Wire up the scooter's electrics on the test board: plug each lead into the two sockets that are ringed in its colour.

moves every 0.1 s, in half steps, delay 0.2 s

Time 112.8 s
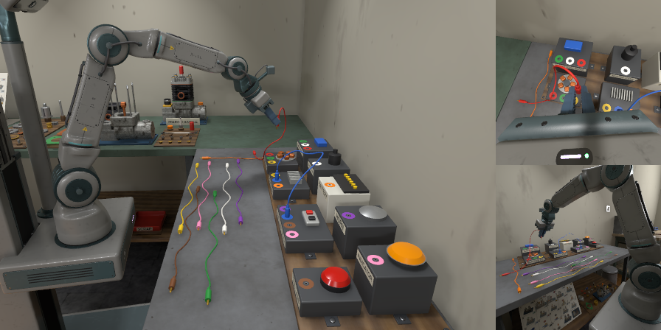C522 R532576532561577520530500405010e416514487

R594544519501506490500
R557570510501504492500
R526572504
R510554501500502498500
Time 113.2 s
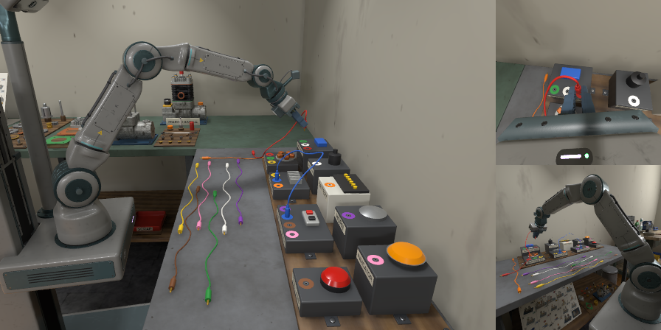C522 R551584537567572518525501403010e431524495

R502530498
hold
hold
hold
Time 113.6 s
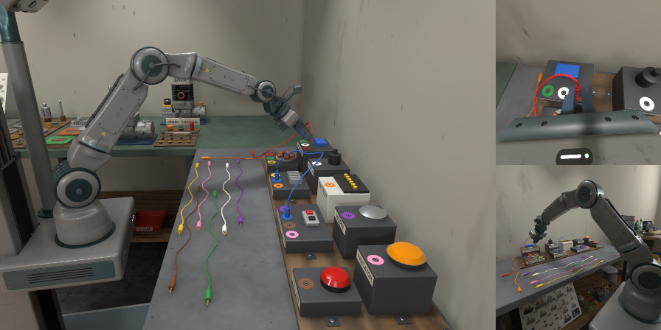C522 R553591537568571517524500403010e433526497

R500500498
R502508498500500498500
R502516498501500496500
R500520498
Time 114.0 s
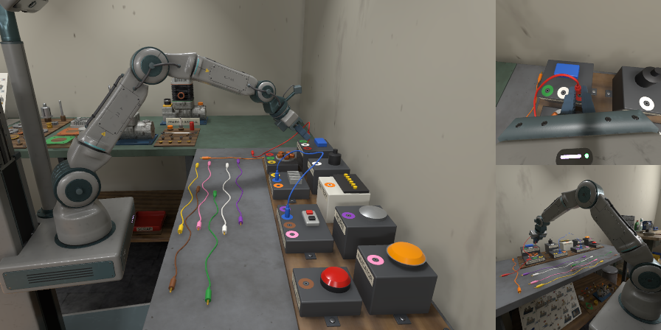C522 R553592537569571517524500403010e433526497

R500516500
R500516500
R500518500
R500518500
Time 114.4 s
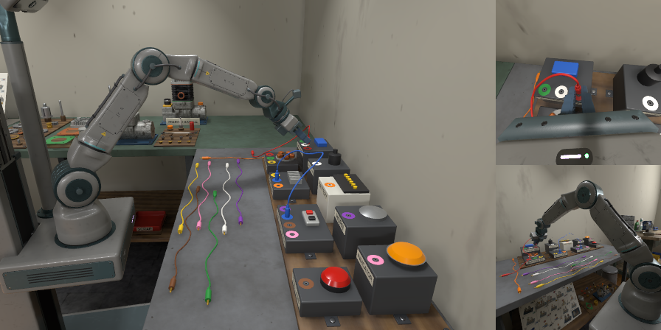C522 R553595536570570518524500403010e433526497

R500520500
R502524500
R502526500
R502530500
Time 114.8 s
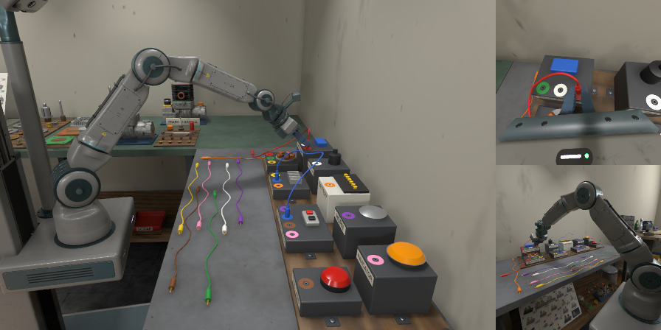C522 R553597536570569518524500403010e434527498

R502534500
hold
hold
R502512500
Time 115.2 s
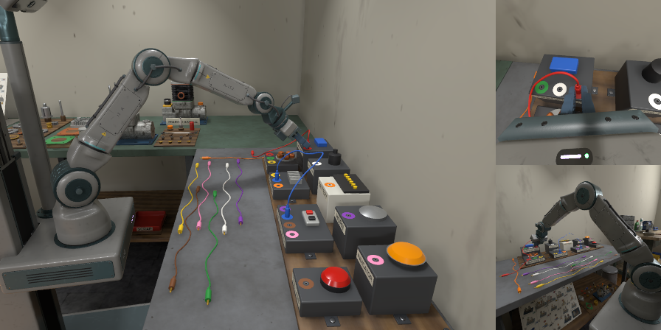C522 R553599536571568518524501403010e434527498

R502500500
R500496500
hold
hold
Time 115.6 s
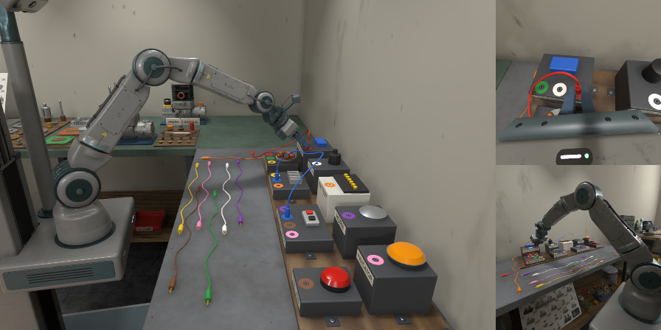C522 R553599537569570517524500403010e434527498

hold
R500496500500500498510
hold
hold
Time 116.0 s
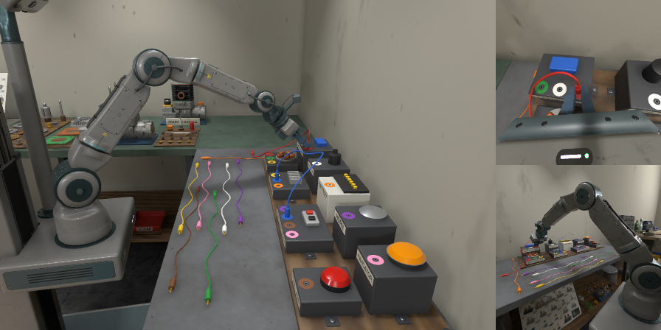C522 R553598537570570517524500403016e434527498

R500502498
R494496497
R481482493
R459464488500500502500
R436448483500502502500
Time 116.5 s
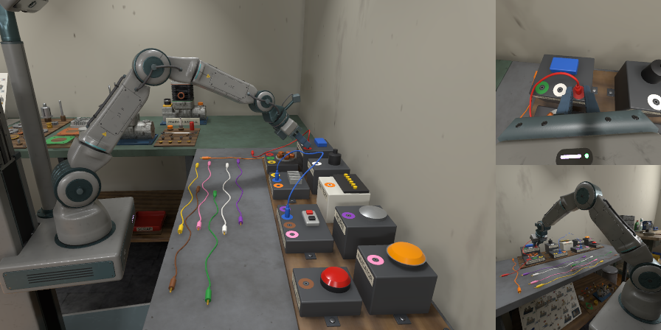C522 R552597536570569518524500403020e432525498

R412440478499506506500
R390438475499512510500
R379450469497522520500
R369466466496532530500
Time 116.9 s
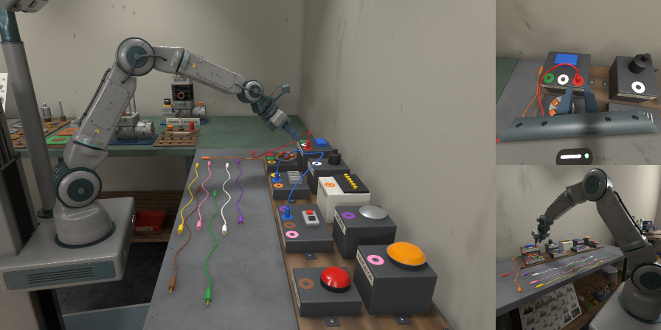C522 R538587533569571516522500402020e416516493

R371484468497542538508
R380496474498548542500
R399508488502550545500
R422518508506550545500e508510529
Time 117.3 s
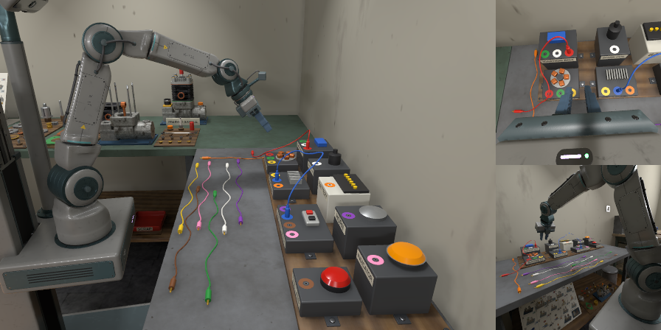C522 R512580526555584500499501400028e402510488

R449526531512550544500
R473532553514550542500
R487536563519550541500
R495538568521548539500
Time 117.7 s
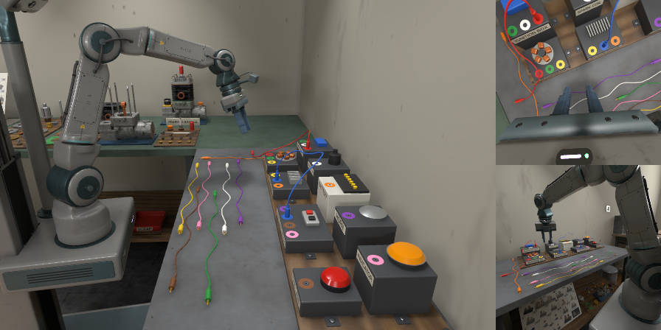C522 R498584529525596491464501407028e407513496

R496538570525548538500
R496538570530548534500
R499536568532548531500
R500534571535548527500
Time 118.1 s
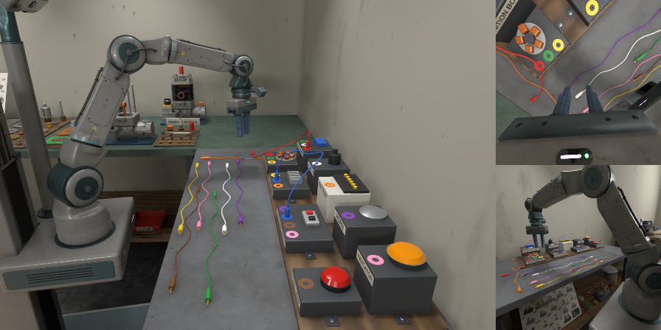C522 R497591543497600502435500424028e420522505

R504536571537548525500
R509536570539550522500
R513536568540548518500
R519536567540548516500
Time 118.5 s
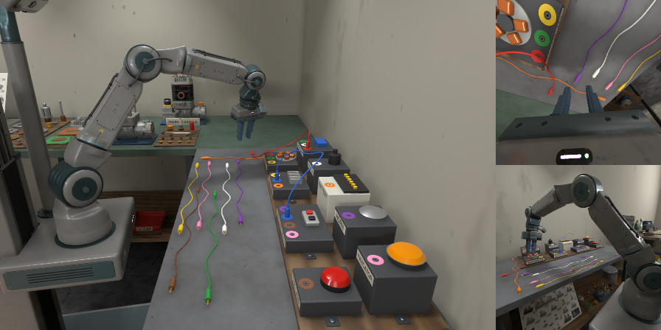C522 R497599558483594530413500451028e427527507

R526540562541546512500
R531544553539542507500
R531546537532534502500
R527540522522526499500
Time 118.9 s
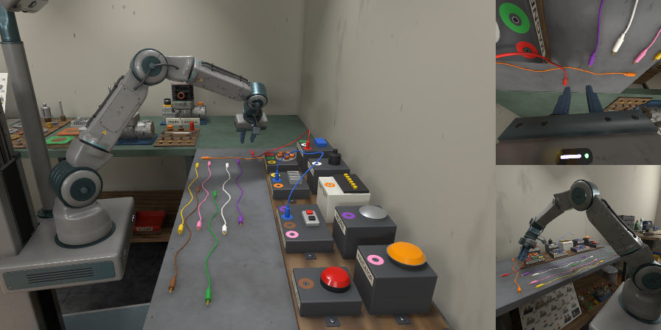C522 R501606571489580559402499482028e431529506

R519528509512516500500
R508514503506508499500
hold
hold
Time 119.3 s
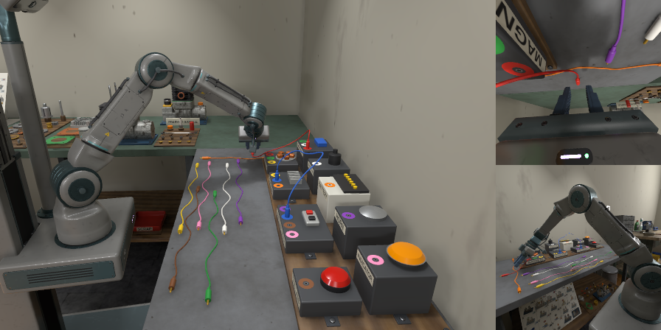C522 R506614575498571570400499498028e434530505

hold
R500504518500500500491
R499512538e502516527
R500524563500502500500
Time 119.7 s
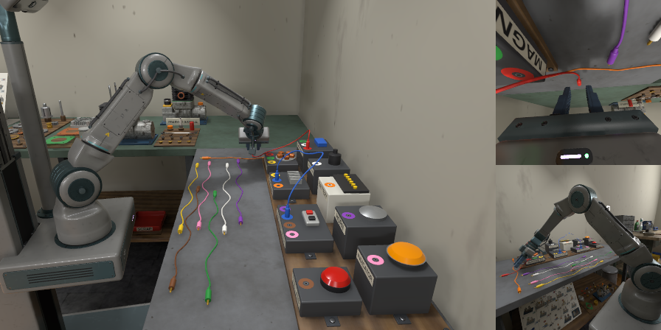C522 R506614575499571571400500499028e434531505

R500534571
R499538554500502500500
R498536530
R501522508
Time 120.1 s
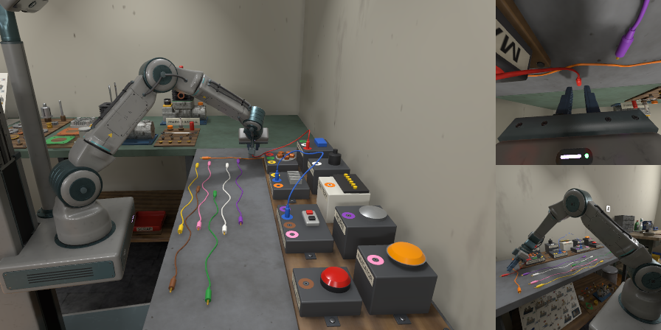C522 R506619587500571571400500500019e436537513

R502512502
hold
hold
R500500498500500500481
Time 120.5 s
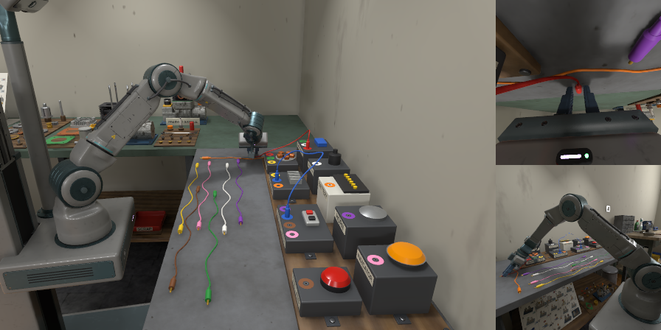C522 R506623590500571571400500500019e437538514

hold
hold
hold
hold
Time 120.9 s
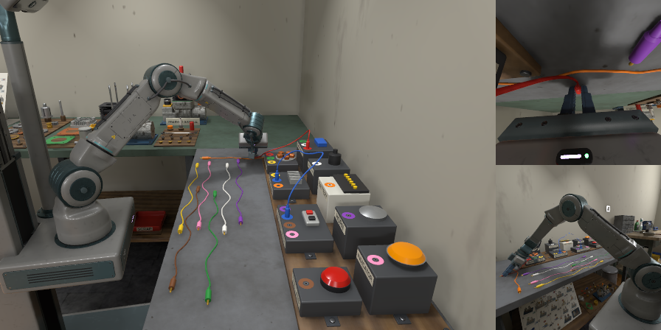C522 R506623589500571571400500500011e437538514

hold
R500484500496498499500
R498464498490492499500
R489436492480480497500
R480424481470468498500
R470430468460460495500
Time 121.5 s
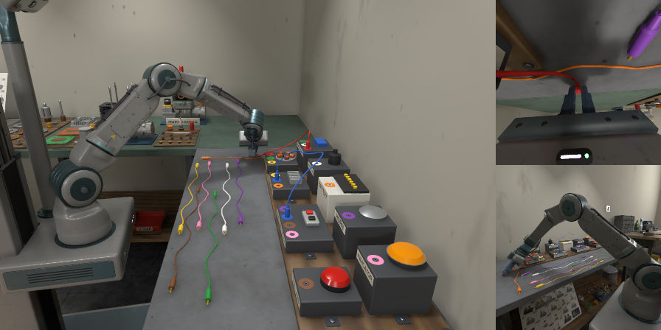C522 R506619589498574567400500496011e435537514

R465448459457456490500
R466462457456454486500
R469468457456452484500
R480478457456452480500
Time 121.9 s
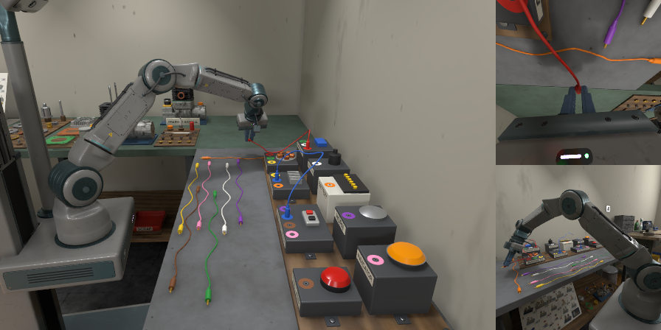C522 R500606583486589543405501468010e431535517

R486484456459454476500
R494490457461454473500
R498492457464452471500
R502494458468452467500e446478513
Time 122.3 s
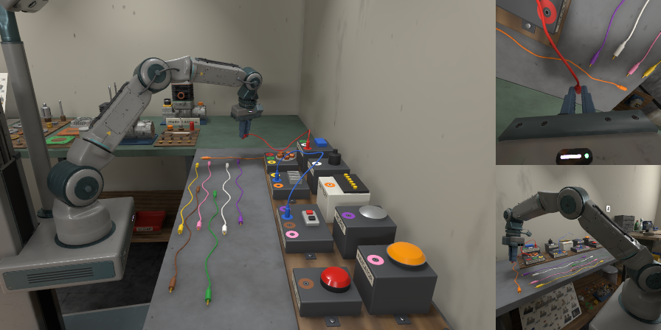C522 R496602574492599512421501439010e425534521

R502494458470454466500e437468504
R502488458473454462500e430460493
R504486458475454460500
R507484461480454457500
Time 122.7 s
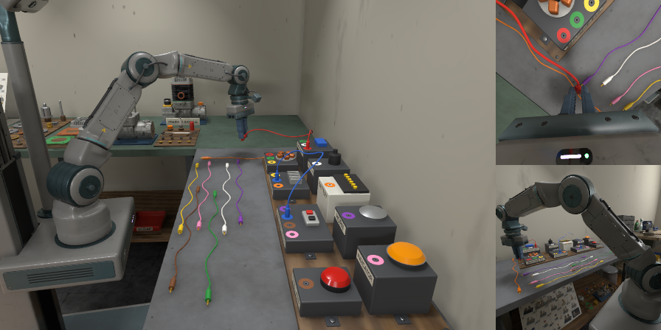C522 R496600565515598490445500416010e413528521

R515482464484454455500
R539488469488452456500
R565496479492454456500
R592514490495462463500
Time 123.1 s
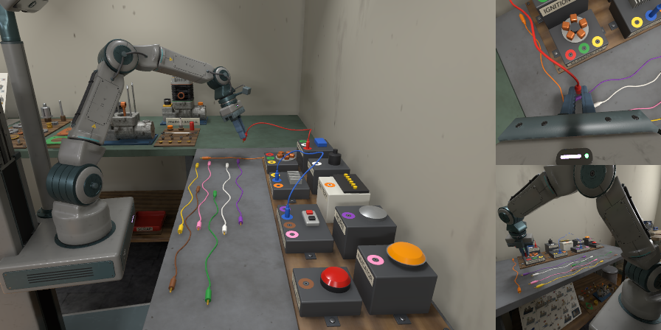C522 R499597557547587488476500403010e401520515

R601526500498470469500
R583536501499480480500
R550534503501490490500
R520520503
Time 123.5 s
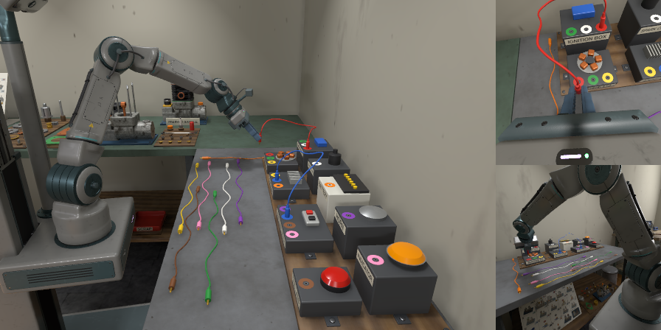C522 R517600556568573500501500400010e405523517

hold
hold
hold
hold
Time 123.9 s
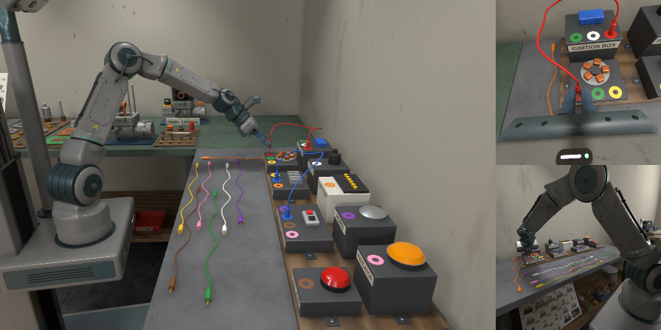C522 R521604556570571503504500400010e407525519

R501508496500500498500
R501516494
R501520496
R500516498
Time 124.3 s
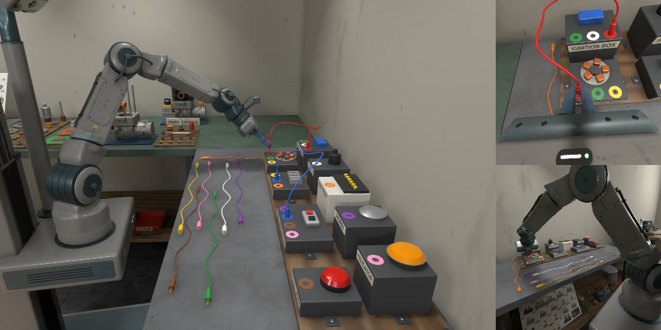C522 R521605555571571503504500400010e407525520

R500516500
R500516500
R500516500
R500518500
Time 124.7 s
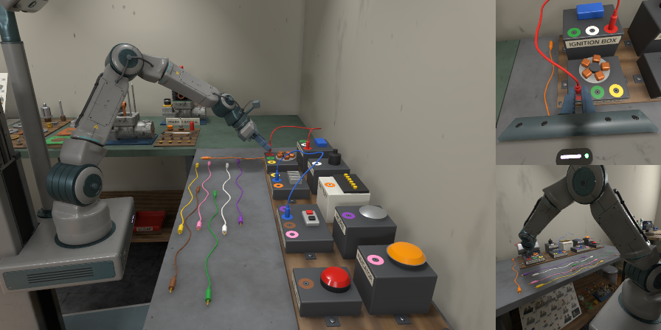C522 R521608555571571503504500400010e408526521

R500524500
R500526500
R500530500
R502534500
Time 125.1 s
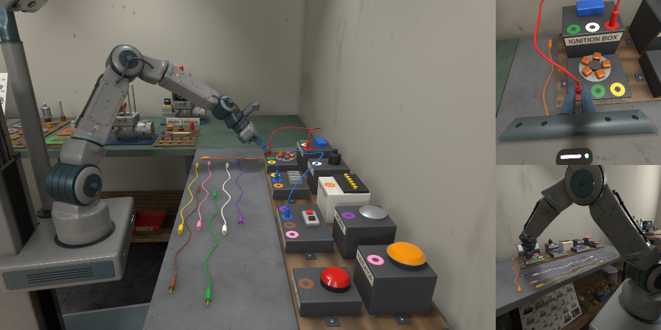C522 R521610555572570503504501400010e407527523

R502532500
R500524500
R500512500
R500500500
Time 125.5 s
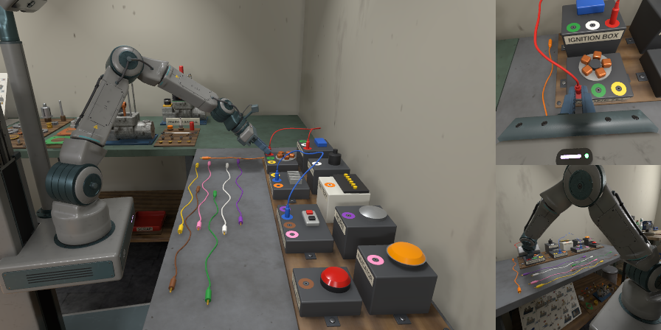C522 R521611555572569503504501400010e407528524

R500496500
hold
hold
R500496500500500500510
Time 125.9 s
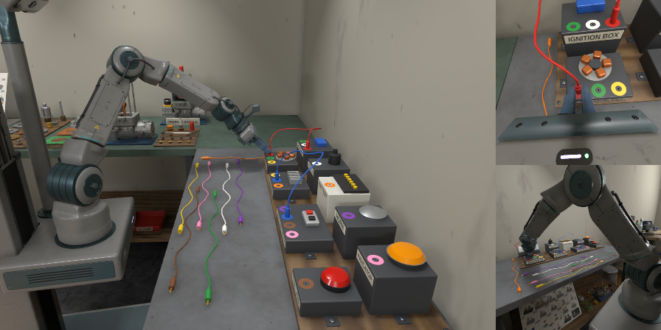C522 R521611555571571503504500400010e408527522

hold
hold
hold
R498500500
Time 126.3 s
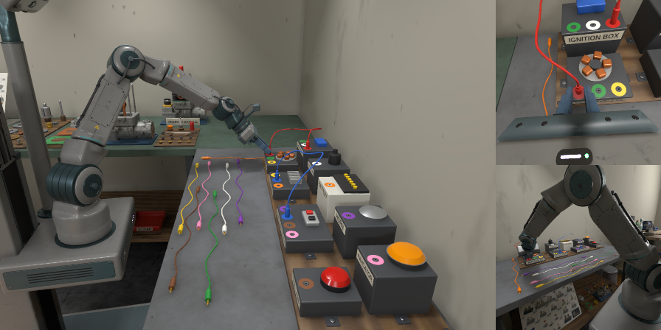C522 R521610555571571503504500400020e408527522

R488488498
R472474498500498500500
R448458497499490508500
R430450496497482520500
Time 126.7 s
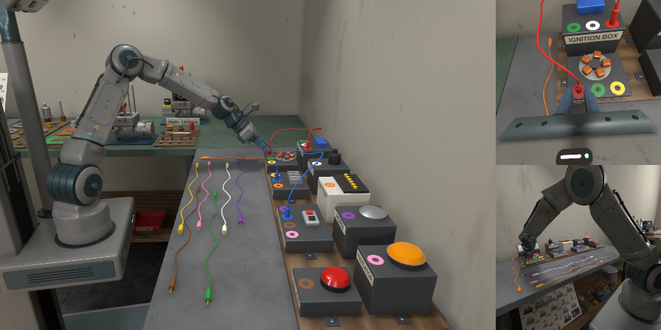C522 R518608555571571503504500400020e405525521

R423452489496470532500
R423460485492460541500
R436472465488454545500
R451484445484452546508
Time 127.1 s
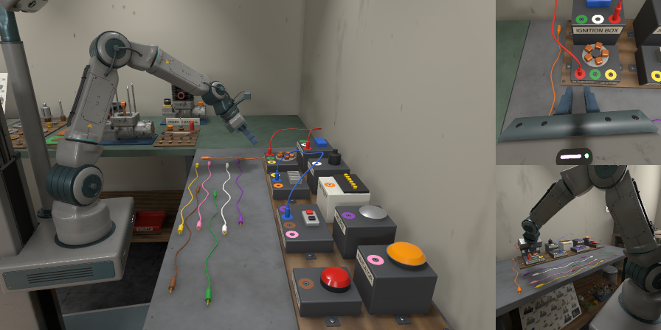C522 R504599553554583512523499403020e405514501

R469500417480452544500
R484508399478452543500
R491514386474452541500
R496516382471452538500
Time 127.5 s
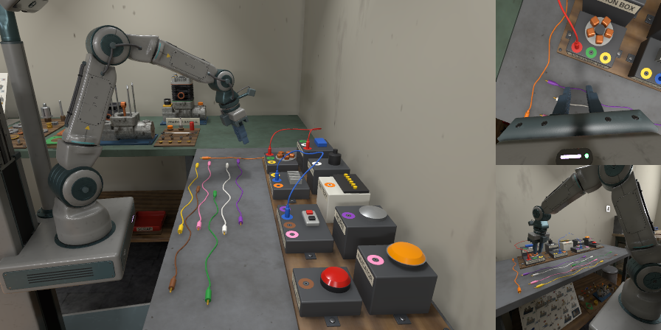C522 R496598538523597513553499415028e410512490

R496518380467454536500
R496516378463454533500
R496516378461454531500
R496516378460454527500
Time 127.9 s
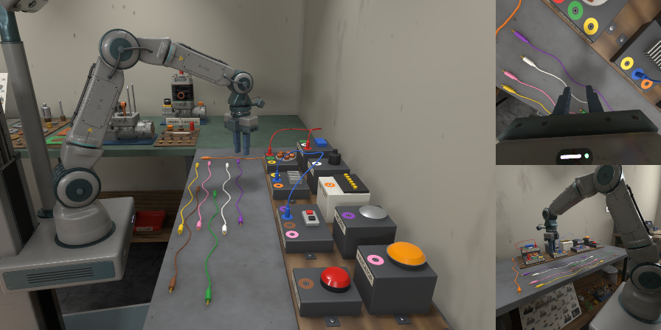C522 R496601515497600494578499438028e419515488

R498516379457454522500
R498516379455454518500
R498516383454456514500e503504510
R499518389454456512500
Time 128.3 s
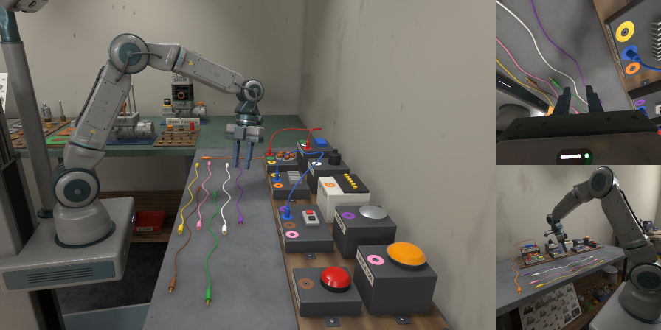C522 R495604490487592464594500466028e424517488

R501528407456458508500
R502536426461462505500
R500538454470470500500
R501534476480480499500
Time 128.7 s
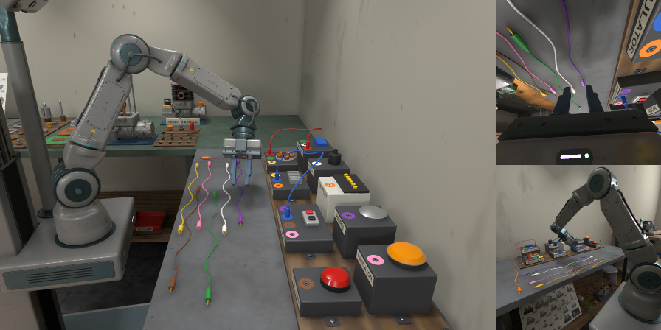C522 R495609471496577436600500495028e424518490

R501522494490490499500
R500508498
hold
hold
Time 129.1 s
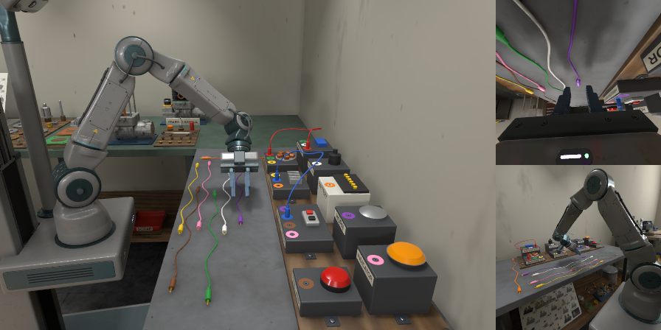C522 R495614468503571429600500504028e424519492

R500506482500500500491
R501514460
R501526434
R502536426500502500500
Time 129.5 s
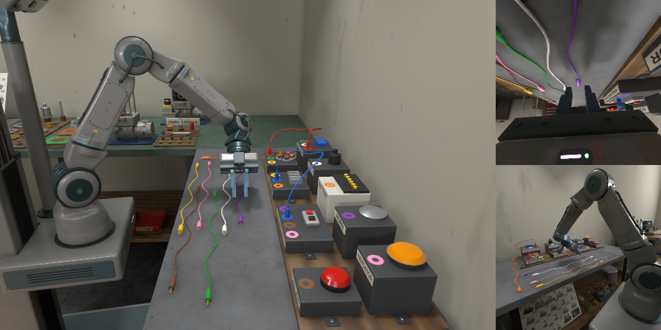C522 R495615464503571429600500504019e425519491

R502540444
R502536472
R499524492
R498512498
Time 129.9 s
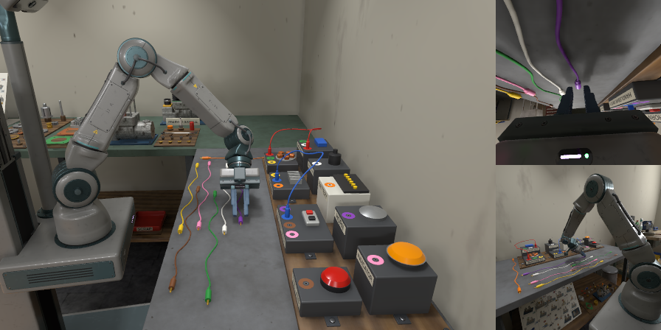C522 R495622453502571429600500503019e429521490

hold
hold
R500504500500500500481
hold
hold
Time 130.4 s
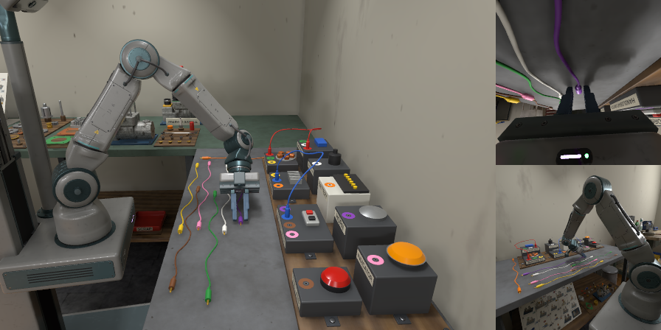C522 R495623453502570429600500503019e430521490

hold
hold
hold
R504486501504502501500
R504466499510506499500
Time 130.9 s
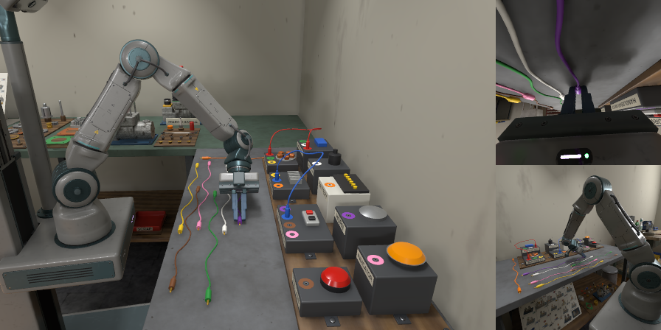C522 R495623453502570429600500503010e430521490

R502438486520518499500
R500422474531528498500
R504428458541536495500
R505442446547540492500
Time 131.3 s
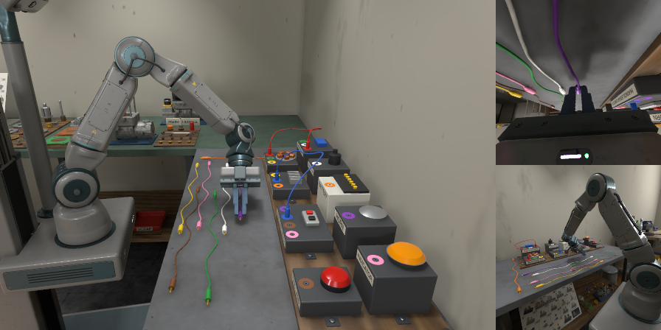C522 R495615451497577436600500495010e425517483

R508452439548542488500
R508452439547542484500
R506452440545542480500
R508452441545542478500
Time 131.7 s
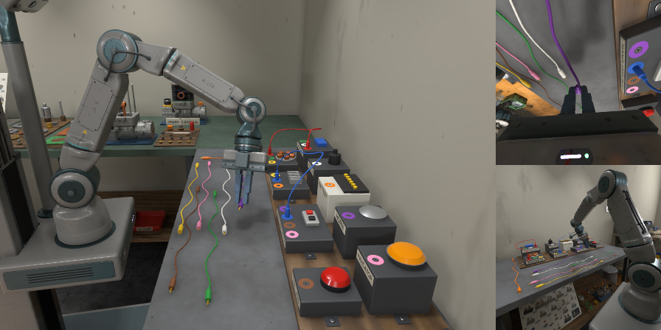C522 R497603441488593466594500467010e422514471

R508452439544542474500
R510454439540542471500
R508454441537542467500
R508454441535542464500
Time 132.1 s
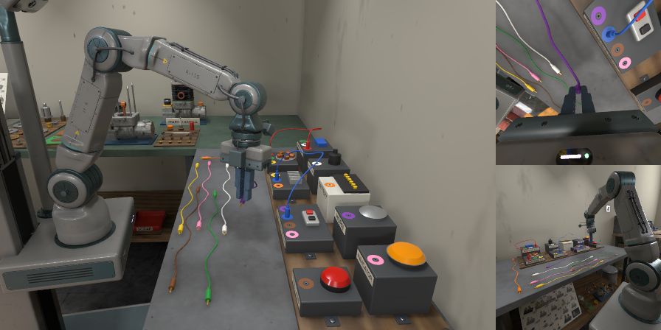C522 R499593428499600499580500440010e419513461

R510452439533542462500
R516452442531542462500
R547454454526540459500
R581460471522538459500
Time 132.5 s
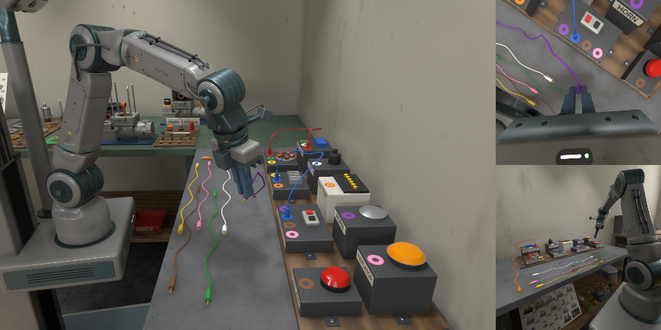C522 R501584416527594519559500419010e414511454

R616474494517532466500
R632486512511524475500
R642494527507516481500
R641498535504514484500
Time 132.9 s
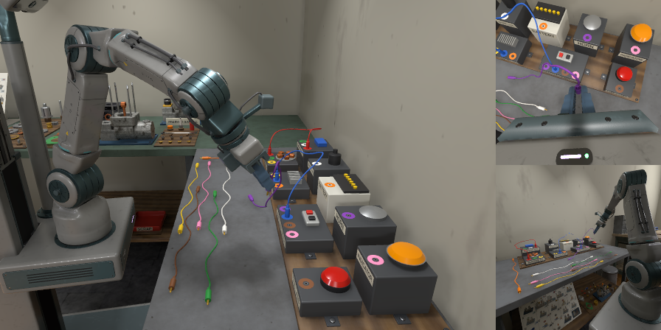C522 R518576411554581522537500407010e419514451

R636504537504512486500e580544505
R628514538504510488500
R597544527501508490500
R558570516501506492500
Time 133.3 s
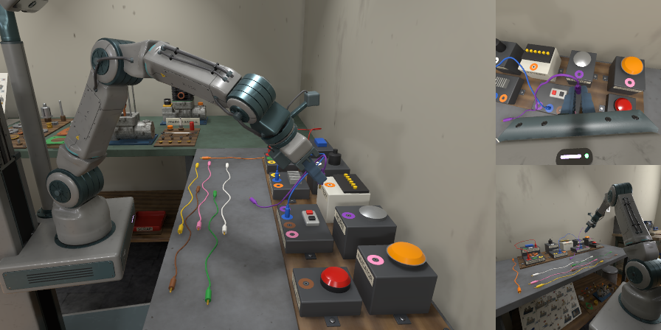C522 R546576417564574519528500404010e435523451

R525572509
R511556506
R504530503
R500512502500500500500
